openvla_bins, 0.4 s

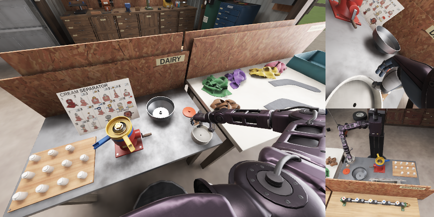R 211 106 698, 0 64 77, -75 -51 43, 20, tips 12 23 104, 20 56 105, 5 56 105, -8 34 56, -18 33 50. Base. Head -18 50. Camera 683, 0 -64 -77

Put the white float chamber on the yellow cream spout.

127 131 134 128 128 128 64 128 128 128 128 128 128 128 128 128 128 128 128 128 128 128 128 128 128 128 128
